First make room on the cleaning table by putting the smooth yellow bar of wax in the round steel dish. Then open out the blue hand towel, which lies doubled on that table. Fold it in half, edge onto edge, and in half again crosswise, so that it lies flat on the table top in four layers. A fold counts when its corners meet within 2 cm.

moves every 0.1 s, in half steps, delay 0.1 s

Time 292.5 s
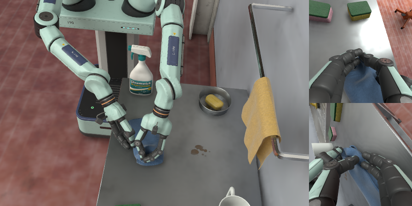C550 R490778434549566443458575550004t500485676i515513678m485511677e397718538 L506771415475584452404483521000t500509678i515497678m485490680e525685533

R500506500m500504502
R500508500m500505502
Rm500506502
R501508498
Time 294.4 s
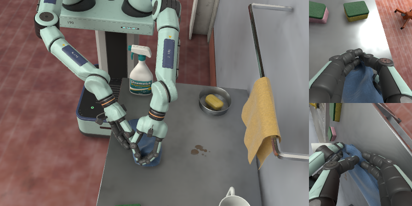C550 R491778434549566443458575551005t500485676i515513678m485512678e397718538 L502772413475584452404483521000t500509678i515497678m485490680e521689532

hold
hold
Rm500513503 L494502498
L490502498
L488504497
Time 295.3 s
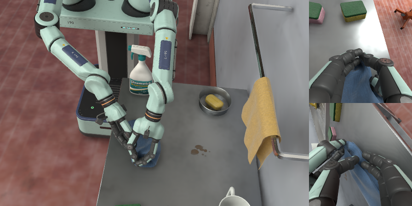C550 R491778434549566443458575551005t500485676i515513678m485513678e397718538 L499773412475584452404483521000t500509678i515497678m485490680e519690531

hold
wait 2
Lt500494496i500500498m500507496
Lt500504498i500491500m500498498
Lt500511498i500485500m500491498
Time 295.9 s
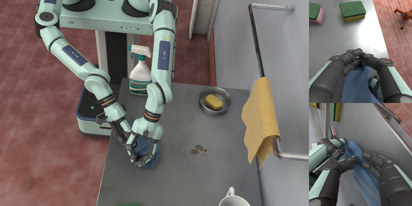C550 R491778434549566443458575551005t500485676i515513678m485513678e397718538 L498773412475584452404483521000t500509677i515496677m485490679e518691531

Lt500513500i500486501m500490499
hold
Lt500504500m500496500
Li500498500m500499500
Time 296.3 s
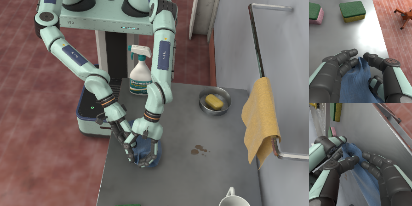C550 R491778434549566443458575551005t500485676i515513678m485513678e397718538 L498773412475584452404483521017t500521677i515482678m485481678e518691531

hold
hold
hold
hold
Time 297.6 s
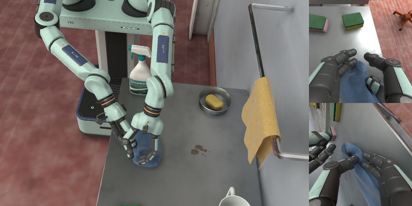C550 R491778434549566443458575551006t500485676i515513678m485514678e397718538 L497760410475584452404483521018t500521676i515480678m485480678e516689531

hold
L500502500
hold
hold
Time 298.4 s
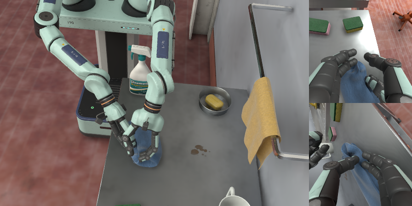C550 R490777434549566443458575551008t500485676i515513678m485518680e396717538 L498757410475584452404483521018t500521676i515480678m485480678e516688531

R468458519
R466444529m500501499
R466444533m500492498
R476460527m500490497
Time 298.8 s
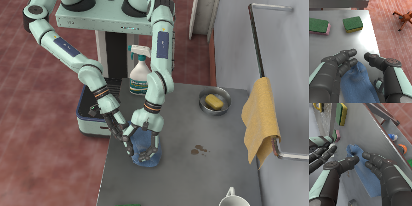C550 R483767439549565442458576550010t500485676i515513678m485522680e384708539 L498757410475584452404483521018t500521676i515480678m485480678e516688531

R488480512m500491498
R498496504
hold
hold
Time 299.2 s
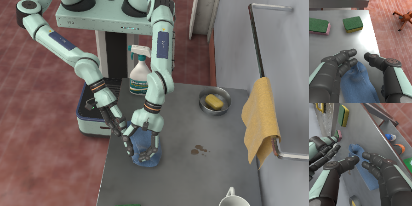C550 R481765440549566442458575550006t500485676i515513678m485514678e382705539 L498757410475584452404483521018t500521676i515480678m485480678e516688531

R490498524496506500500t500498500i500502500m500501500e472506503
R481498549492510499500t500494500i500506500m500505500e444516509
R475496563491514496500t500491500i500509500m500509500e432534512
R472494571489518495500t500489500i500511500m500511500e433546515 Le500502500
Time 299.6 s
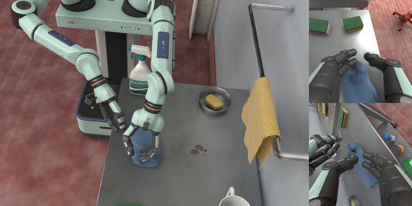C550 R478764448546563437461578549015t500480676i515518678m485518678e372709540 L498757410475584452404483521018t500521676i515480678m485480678e516689531

R469494576486520496500t500489500i500512500m500512500e437546519
R466490585486522496500t500489500i500512500m500512500e444540519
R462492595485524496500t500489500i500512500m500512500
R460496598485524496500t500489500i500512500m500512500
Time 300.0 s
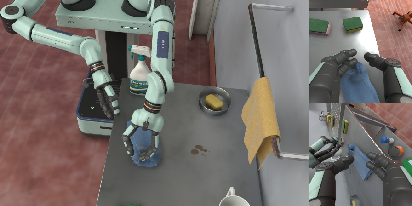C550 R470762466537554424471584546042t500467677i515532678m485532678e360718544 L498758410475584452404483521018t500521676i515480678m485480678e516689531

R463494597485526496500t500488500i500512500m500512500e474546515
R463496597485526496500t500488500i500512500m500512500e486556513
R463498595485526496500t500488500i500512500m500512500
R466506590486526496500t500489500i500512500m500512500e512542503
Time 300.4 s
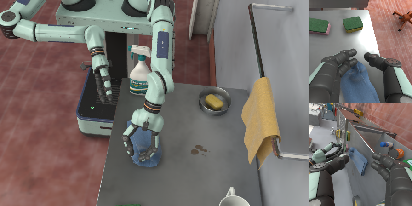C550 R462760485525543413483590540071t500453677i515546678m485546678e356728548 L498757410475584452404483521018t500521676i515480678m485480678e516688531

R473522582486524498500t500489500i500512500m500512500e527542498
R478536576486524498500t500491500i500509500m500509500e538566503
R485556565486526498500e548604514
R490572559486526498500e557608520
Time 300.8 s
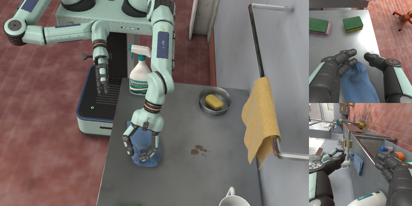C550 R456766501511533406492594533094t500441677i515557678m485557678e361741549 L498757410475584452404483521018t500521676i515480678m485480678e516688531

R497584553486524498500e556614531
R499586548486524498500e553620544
R498584545487522499500e547620557
R498572540488520497500e540596554
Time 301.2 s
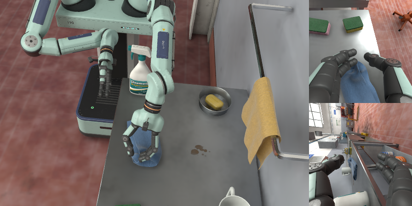C550 R455780510498525403499597525095t500440677i515558678m485558678e369758554 L498757410475584452404483521018t500521676i515480678m485480678e516688531

R500546526492512499500e527556533
R502520512e512522514
Re503504503
hold
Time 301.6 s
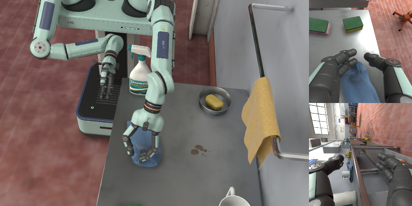C550 R455788514491520402501598520095t500440677i515558678m485558678e375771562 L498757410475584452404483521018t500521676i515480678m485480678e516688531

hold
L504500515508494497500t500504500i500496500m500496500
L509500530514484493500t500507500i500493500m500493500
L511496540518478488500t500510500i500490500m500490500
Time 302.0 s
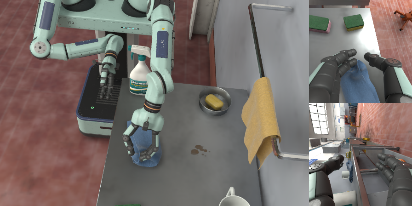C550 R455788514491520402501598520095t500440677i515558678m485558678e375771562 L499758412479587455402484515024t500524676i515478678m485477678e515685532

L513498545521476487500t500511500i500488500m500489500
L515500546523474488500t500512500i500488500m500488500
L515500546524474489500t500512500i500488500m500488500
L514500548525474487500t500511500i500488500m500488500
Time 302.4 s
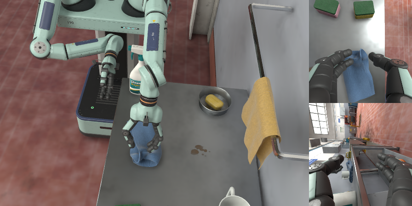C550 R455788514491520402501598520095t500440677i515558678m485558678e375771562 L502757422493594466400491496052t500538676i515464678m485464678e509679533

L515502546523476486500t500511500i500488500m500488500
L513500540521476487500t500511500i500488500m500488500
L511500535517480490500t500512500i500488500m500488500
L505500524511488494500t500512500i500488500m500488500
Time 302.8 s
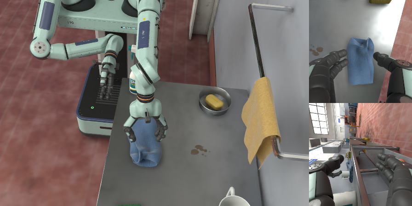C550 R455788514491520402501598520095t500440677i515558678m485558678e375771562 L505757431506598479402501479079t500552676i515450678m485450678e504680533

Lt500512500i500488500m500488500
L501500503503500499500t500512500i500488500m500488500
hold
hold
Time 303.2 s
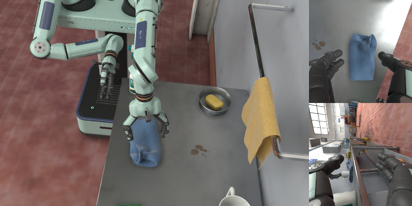C550 R455788514492520402501598520095t500440677i515558678m485558678e375771562 L506758432507598482403503477107t500566676i515436678m485436678e503681533

hold
hold
L501502492497502497500t500491500i500503500m500503500
L504506486492504492500t500488500i500507500m500507500
L505506483489506491500t500486500i500510500m500510500
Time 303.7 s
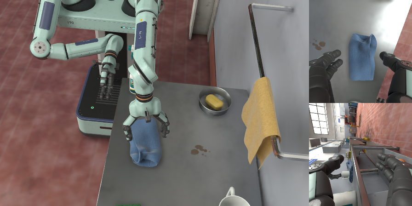C550 R455788514492520402501598520095t500440677i515558678m485558678e375771562 L506758431509598481403504478104t500563676i515436678m485436678e502681533

L504504485489506491500t500493500i500511500m500511500
L505504483489506491500i500511500m500512500
L505506483489506491500t500498500i500512500m500512500
L505506483489506491500t500496500i500512500m500512500
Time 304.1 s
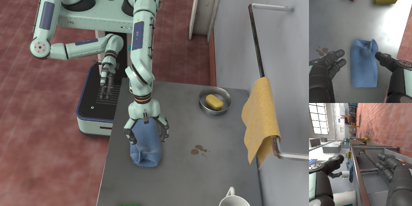C550 R455788514492520402501598520095t500440677i515558678m485558678e375771562 L507759427514595473402509482082t500554677i515449678m485449678e501678534

L504504485489506491500t500493500i500512500m500512500
L504504485489506491500t500491500i500512500m500512500
L505504483489506491500t500490500i500512500m500512500
L505506483489504491500t500489500i500512500m500512500
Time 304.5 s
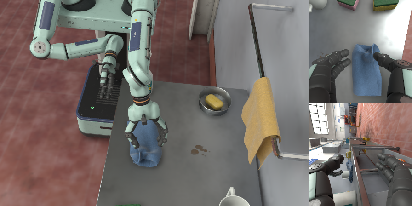C550 R455788514492520402501598520095t500440677i515558678m485558678e375771562 L508760424519592465402514485060t500546677i515463678m485463678e499676535

L505506483489504491500t500489500i500512500m500512500
L505506483489506491500t500488500i500506500m500505500
L504506485489506491500t500488500i500506500m500505500
L504506485489506491500t500496500i500501500m500501500
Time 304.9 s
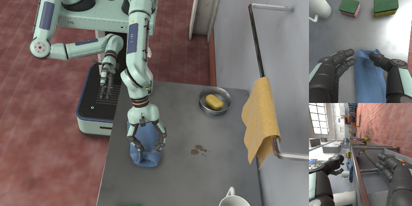C550 R455788514492520402501598520095t500440677i515558678m485558678e375771562 L510761420523587457403519487035t500532677i515474678m485474678e497676535

L504506485491506492500t500495498i500508498m500508498
L503502488493504495500t500499500i500502500m500502500
Lt500496500i500502500m500502500
hold
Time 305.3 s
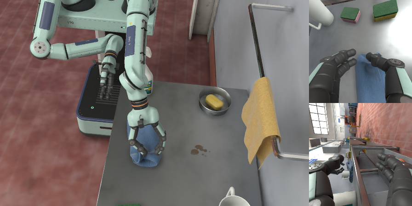C550 R455788514492520402501598520095t500440677i515558678m485558678e375771562 L511762417526584451403523489025t500526676i515479678m485479678e495676535

Lt500497499i500503499m500503499
Lt500489496i500510497m500510497
L497506501t500499500i500501500m500501500
L493516501t500495499i500503499m500504499
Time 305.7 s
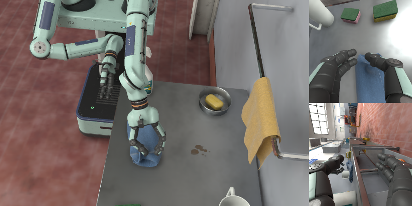C550 R455788514492520402501598520095t500440677i515558678m485558678e375771562 L510762417526584451403523489018t500522675i515482677m485481677e495676535

L489526500t500505503i500494502m500494502
L487528499t500503502
L487528499
L487528499
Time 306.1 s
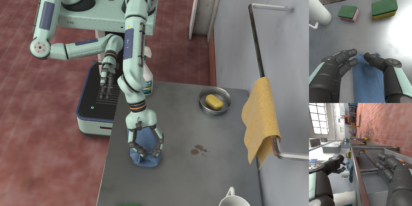C550 R455788514492520402501598520095t500440677i515558678m485558678e375771562 L508767417526584451403523489020t500522677i515480678m485480678e493680534

L487526499
L487528499
L487528499
L487526499
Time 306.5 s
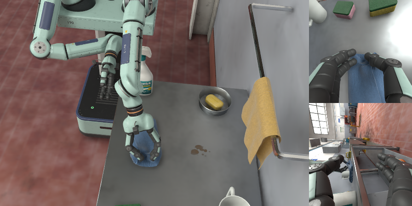C550 R455788514492520402501598520095t500440677i515558678m485558678e375771562 L506773417526584451403523489021t500523677i515479678m485478678e492684533

L491522501
hold
hold
hold
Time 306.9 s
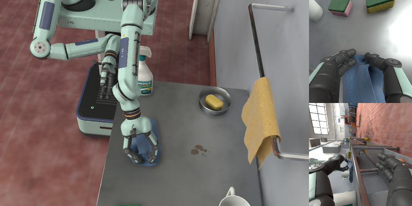C550 R455788514492520402501598520095t500440677i515558678m485558678e375771562 L504776417526583451403523489021t500523677i515479678m485478678e491686533

hold
hold
R499474487506492502500t500503500i500498500m500498500
R498448473514482504500t500507500i500494500m500494500
R499428462517476505500t500510500i500491500m500491500e449394446 L498500499
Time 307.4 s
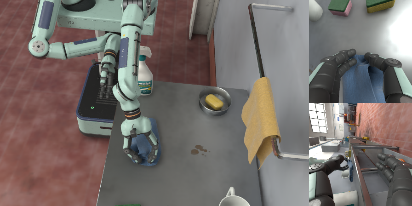C550 R455783512497524403499597524091t500443677i515556678m485556678e371764557 L504776417526584451403523489021t500523677i515479678m485478678e491686533

R501422461519472506500t500510500i500489500m500489500e442392458
R505422459518470508500t500510500i500489500m500489500e436396471
R506426457520470509500t500510500i500488500m500488500e436400481 Lm500501500
R514438452521470507500t500511500i500488500m500488500e444390483
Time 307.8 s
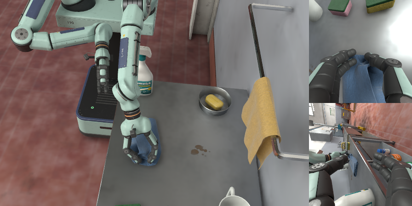C550 R456768503514537408487592536066t500455677i515543678m485543678e359743550 L504776416526584451403523489021t500523677i515479678m485478678e491686533

R525450447519468506500t500512500i500488500m500488500e459380484
R533466443517470505500t500512500i500488500m500488500e472394488
R540482443517472505500t500512500i500488500m500488500e487410490
R541494446517474505500t500501500i500499500m500499500e502420490
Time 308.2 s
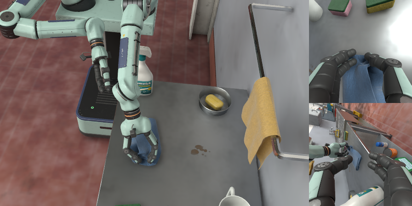C550 R463761492529550418475586544037t500470677i515529678m485529678e354721547 L504776416526584451403523489021t500523677i515479678m485478678e491686533

R541500446515476504500t500508498i500494498m500494498e508434491
R541502446515476504500t500502500i500498500m500498500e512452492 Lm500500499
R541504446515478504500t500505500i500495500m500495500e520464489 L500502500
R541504446515478504500i500497501m500497501e529466488 Le500502500
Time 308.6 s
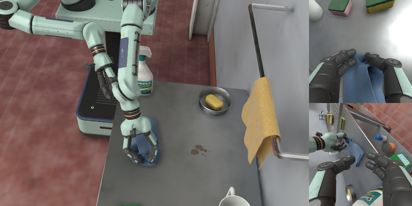C550 R472761482540560430464580548029t500474676i515525678m485525678e357710545 L504776416526583451403523489021t500523677i515479678m485478678e491686533

R543504446515478504500t500510497i500493498m500493498e536468487
R541504446515478504500t500501500i500499500m500499500e543472486
R541504446515478506500e548480486 Lm500501501
R538506447513478506500i500502501m500502501
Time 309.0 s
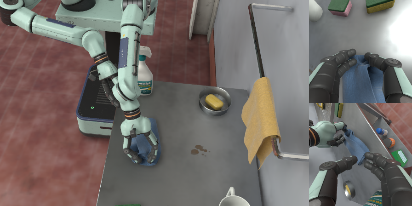C550 R481762471547568444453573550022t500478676i515522678m485522678e366704542 L504777416526584451403523489022t500523677i515479678m485478677e491686533

R536504452512480503500
R522504470508488501500
hold
hold
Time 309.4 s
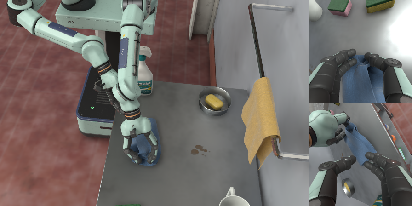C550 R487762465551572453447569549024t500476676i515523678m485523678e373703540 L504777416526584451403523489021t500523677i515479678m485479678e491686533

hold
R500500500
R509506493 Lm500499500
R523518482
